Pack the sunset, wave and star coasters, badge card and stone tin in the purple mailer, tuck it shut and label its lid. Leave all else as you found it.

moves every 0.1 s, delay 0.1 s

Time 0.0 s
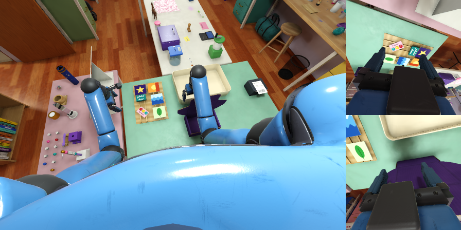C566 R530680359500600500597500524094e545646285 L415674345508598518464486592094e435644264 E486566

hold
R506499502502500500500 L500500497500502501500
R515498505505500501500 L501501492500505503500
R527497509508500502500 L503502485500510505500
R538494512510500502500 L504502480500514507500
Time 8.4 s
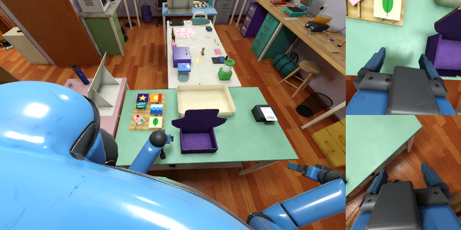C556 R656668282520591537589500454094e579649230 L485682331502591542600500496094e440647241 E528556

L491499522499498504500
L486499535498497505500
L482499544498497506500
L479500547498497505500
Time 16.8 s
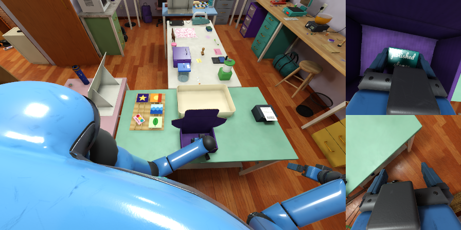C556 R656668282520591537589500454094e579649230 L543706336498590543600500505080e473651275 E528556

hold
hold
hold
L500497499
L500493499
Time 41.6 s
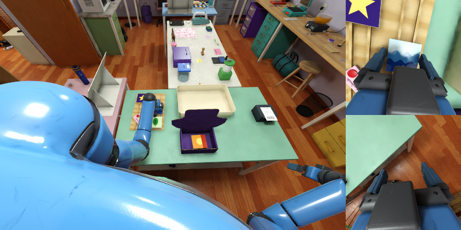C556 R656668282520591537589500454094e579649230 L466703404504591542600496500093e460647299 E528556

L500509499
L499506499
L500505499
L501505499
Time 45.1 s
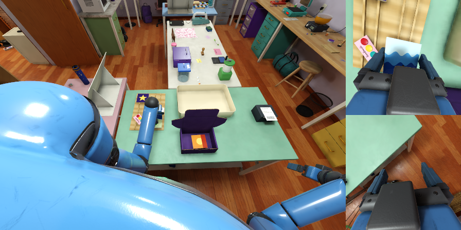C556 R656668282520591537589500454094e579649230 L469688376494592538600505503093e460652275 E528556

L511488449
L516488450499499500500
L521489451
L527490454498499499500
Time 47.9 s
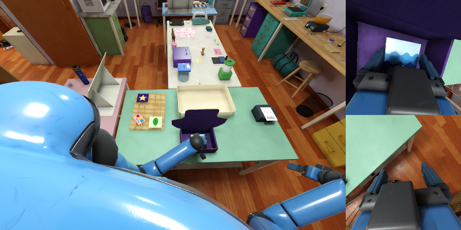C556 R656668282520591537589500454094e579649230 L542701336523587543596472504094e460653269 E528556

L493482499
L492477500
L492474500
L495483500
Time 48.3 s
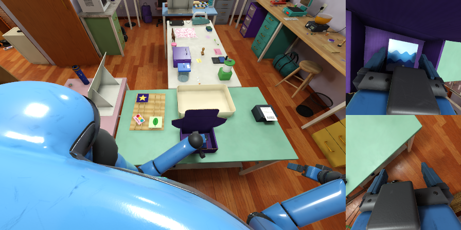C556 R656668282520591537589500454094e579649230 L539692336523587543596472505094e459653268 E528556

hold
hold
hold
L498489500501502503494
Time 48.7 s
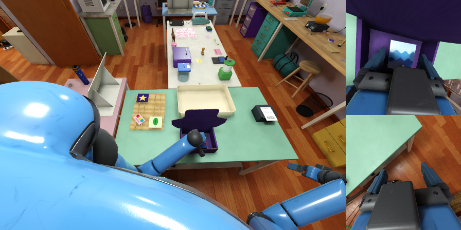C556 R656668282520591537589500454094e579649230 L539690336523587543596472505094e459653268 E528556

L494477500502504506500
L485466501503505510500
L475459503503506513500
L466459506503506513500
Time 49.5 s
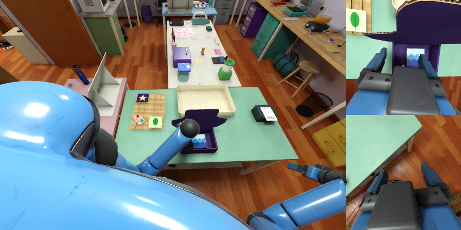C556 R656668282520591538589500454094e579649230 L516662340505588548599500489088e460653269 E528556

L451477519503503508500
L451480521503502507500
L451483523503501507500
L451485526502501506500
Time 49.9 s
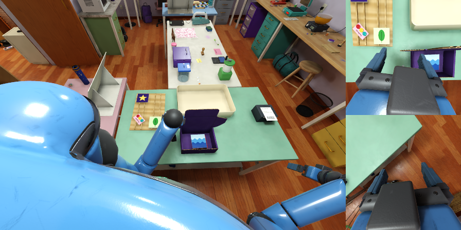C556 R656668282520591538589500454094e579649230 L495653348498586551598511485088e459653269 E528556

L452487528502500505500
L452489530503500505500
L453491532503500505500
L455494534502500504500
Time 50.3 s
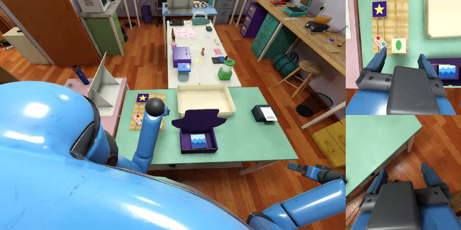C556 R656668282520591538589500454094e579649230 L477648359494584554597518484088e460653272 E528556

L457496536502499503500
L458499538502499502500
L460501540502499502500
L463504542502499501500
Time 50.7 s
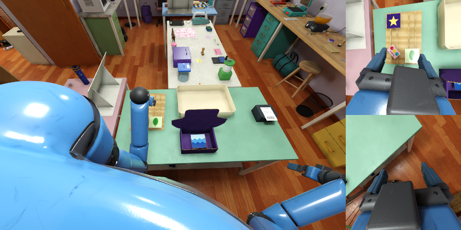C556 R656668282520591538589500454094e579649230 L456646376490582556596522485088e459651285 E528556

L465507543502499500500
L468511544502498499500
L471514545501497499500
L475518546501497498500
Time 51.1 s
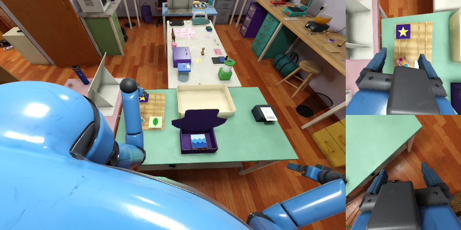C556 R656668282520591538589500454094e579649230 L441650395489581557597522487088e455648298 E528556

L478522546501497497505
L483527544501497496500
L487532543500497495500
L492537539500496493500
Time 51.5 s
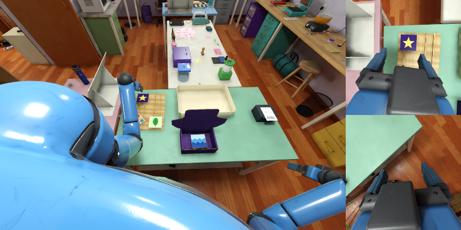C556 R656668282520591538589500454094e579649229 L433659412490582557598518491088e452644307 E528556

L496541535500496492500
L501545530499496492500
L504547524499496492500
L507543516499497492500
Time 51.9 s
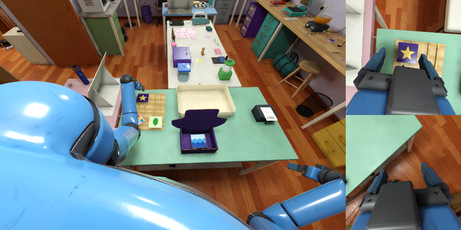C556 R656668282520591537589500454094e579649229 L431677428496583555600507496093e449637318 E528556

L507537510499497493500
L505528506499498495500
L504520503499498496500
L502510500500499498500
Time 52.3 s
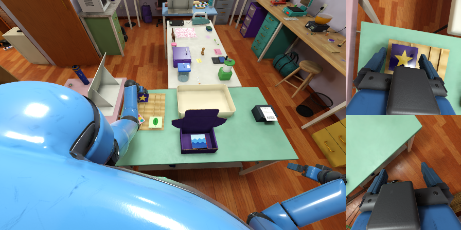C556 R656668282520591537589500454094e579649229 L434694434503585553600496500093e447631325 E528556

L501503500
hold
hold
L501510500
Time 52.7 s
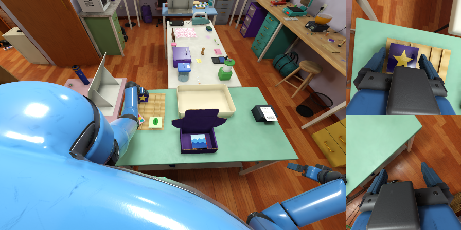C556 R656668282520591537589500454094e579649230 L435696434504584553600495501093e447631325 E528556

L502520500
L501519500
L500512501
L500508500
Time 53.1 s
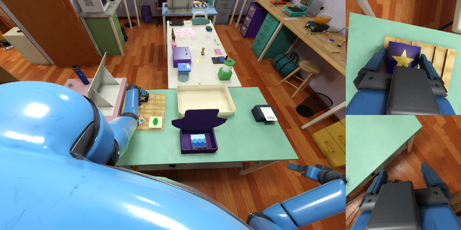C556 R656668282520591537589500454094e579649229 L435703434504585553600495501093e447629328 E528556

L500506499
L500505499
L501505499499500501500
L504505499
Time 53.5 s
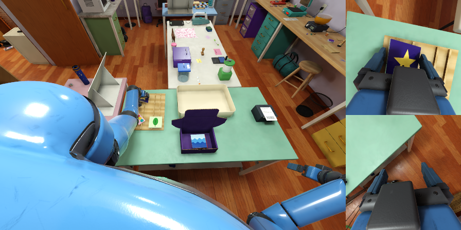C556 R656668282520591538589500454094e578649230 L435704435504584554600495501093e447629329 E528556

L506505499
L506504499
L506504499
L506501500
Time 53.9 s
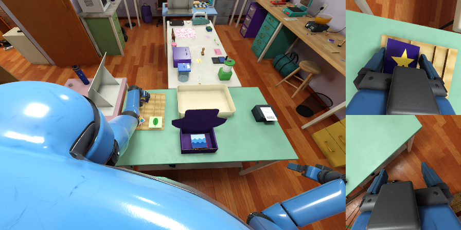C556 R656668282520591538589500454094e579649230 L437705434504585553600495501094e448629328 E528556

L505501500
L503501500
L502501500
hold
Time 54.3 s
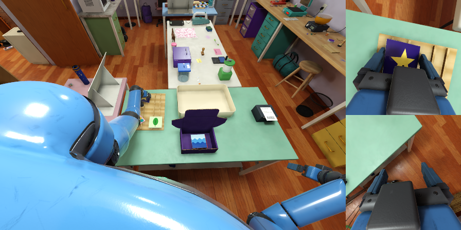C556 R656668282520591538589500454094e579649230 L439705434503585553600496501094e449629328 E528556

L501501500500500499490
hold
hold
hold
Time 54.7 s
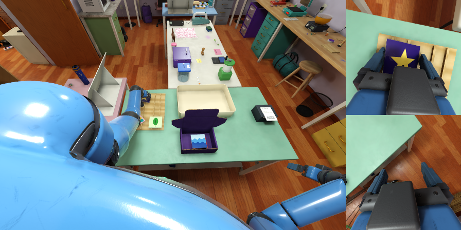C556 R656668282520591538589500454094e579649230 L439705434503585553600496501093e449629328 E528556

hold
L500497500
L500493500
L500486501500500500500
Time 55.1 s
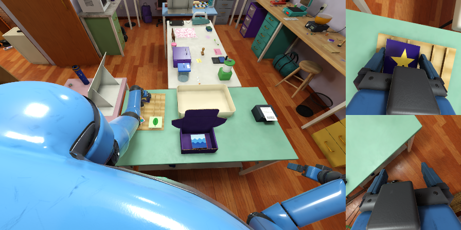C556 R656668282520591537589500454094e579649229 L439704434504585553600495501093e449630327 E528556

L500482500
L500486500
hold
hold
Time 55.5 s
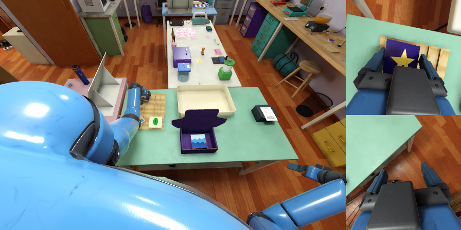C556 R656668282520591538589500454094e579649230 L439698434503585553600496501093e449631326 E528556

hold
L500494482493501502500
L500488463487503504500
L502486451488503504500
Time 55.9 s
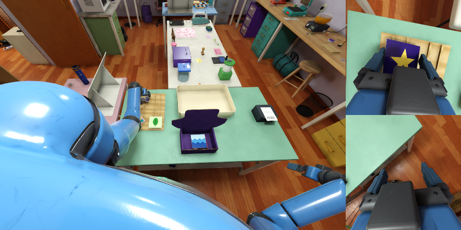C556 R656668282520591537589500454094e579649229 L439696426502590545600498499093e450635321 E528556

L505488446490502503500
L507491445492501502500
L510491446493501501500
L512492446494501501500
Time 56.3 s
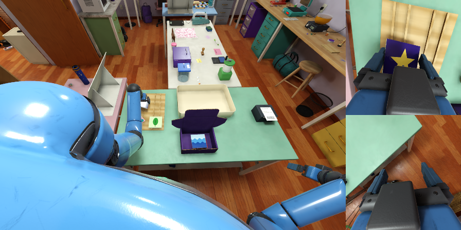C556 R656668282520591537589500454094e579649230 L442692403500594534600501497093e453645305 E528556

L515492446494501501500
L518492447495501500500
L520491449496500500500
L523491450496500500500
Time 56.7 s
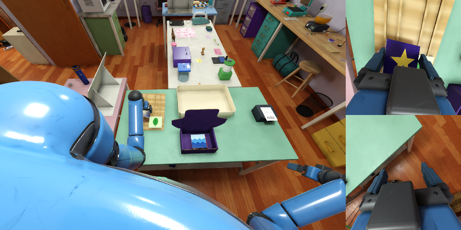C556 R656668282520591537589500454094e579649230 L450688380499596527600502496093e457651287 E528556

L526492451
L530492453497500499500
L533492455
L536492459498500498500
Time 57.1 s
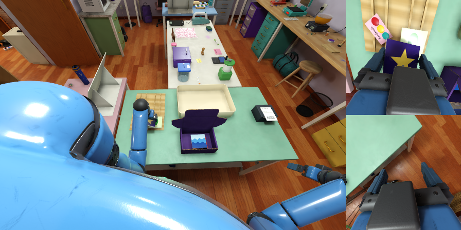C556 R656668282520591537589500454094e579649230 L463684360499597524600502496093e459653270 E528556

L538492461
L542492464500500498500
L545493468501499497500
L547494472501499496500
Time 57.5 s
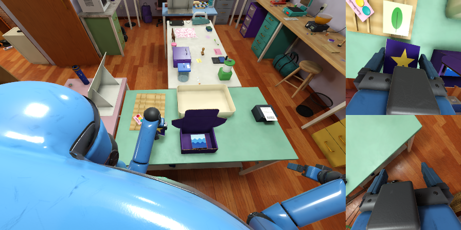C556 R656668282520591537589500454094e579649230 L478681346501597524600500497093e457652261 E528556

L549495475501499496500
L552496480502499496500
L554498484503499495500
L555500489505498494500
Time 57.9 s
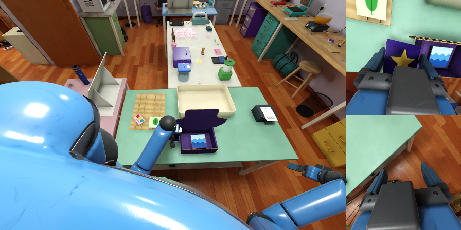C556 R656668282520591537589500454094e579649230 L503679335506596528600494499093e453652261 E528556

L556502493506498493500
L555506496507498493500
L554511500508497492500
L549518505511496490500
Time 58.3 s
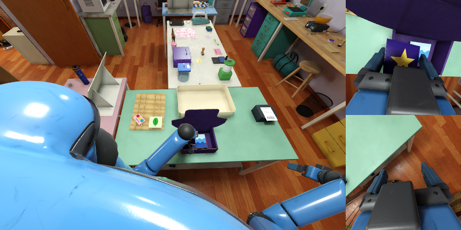C556 R656668282520591537589500454094e579649230 L527682334513591538599485502093e457653267 E528556

L540524507512496490500
L526523505511497491500
L513519503508498493500
L506518502504498496500
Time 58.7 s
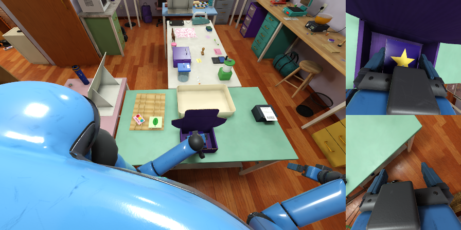C556 R656668282520591537589500454094e578649229 L539692337521582553596473504093e457653267 E528556

L505518500501499498500
L505515500
L504511500
L503508500
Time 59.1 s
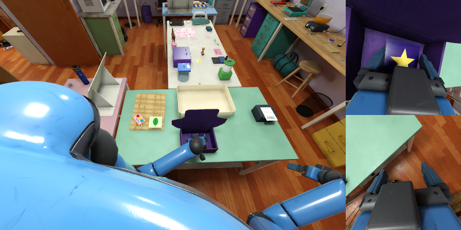C556 R656668282520591537589500454094e578649229 L541699337522581554596471505093e457653267 E528556

L502505500500500500510
hold
hold
L499496500
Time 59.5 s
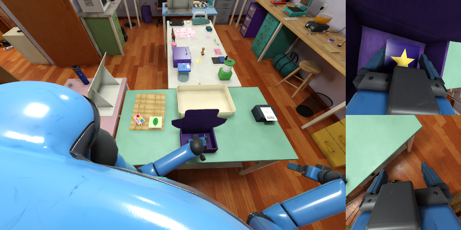C556 R656668282520591537589500454094e579649230 L541700337522581554596471505094e458653268 E528556

L497492500
L495487499
L493483499
L492477500
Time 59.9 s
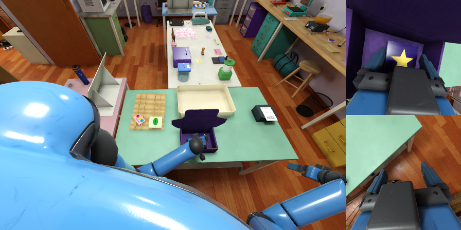C556 R656668282520591537589500454094e579649230 L540695337522581554596471505094e456653267 E528556

L492475500
L495483500
L498494500
hold
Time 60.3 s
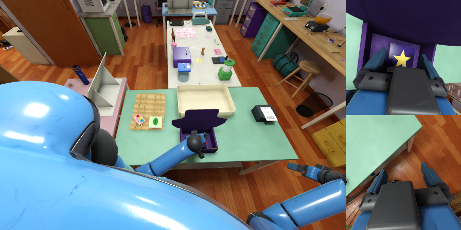C556 R656668282520591537589500454094e579649230 L537688337522581554596471505094e455653266 E528556

hold
L498495499498499502485
L493489498494498504500
L481485497490496506500
L469484496488494508500
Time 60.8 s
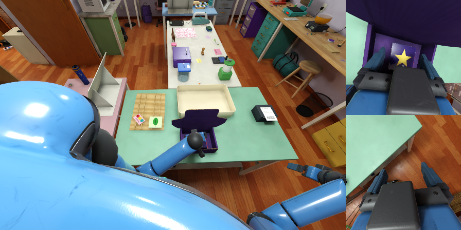C556 R656668282520591537589500454094e578649230 L533684336516587547597477510094e458653268 E528556

L459486496488494508500
L452489497488494507500
L448493499490493506500
L447497500492493506500
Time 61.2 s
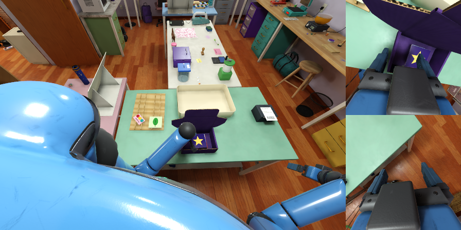C556 R656668282520591538589500454094e579649230 L513679335504594533597489522079e456653266 E528556

L447500503493494506500
L448502505493494505500
L449503508494493504500
L449504511495493504500
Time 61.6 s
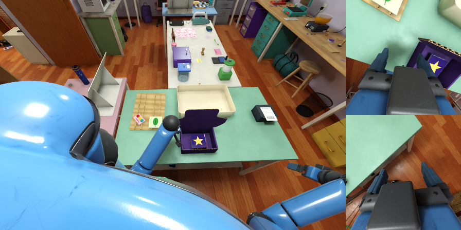C556 R656668282520591538589500454094e579649230 L491679337495597523595498531079e454652261 E528556

L449505513496493504500
L451507516497493503500
L452508519498493503500
L454509522499493503500
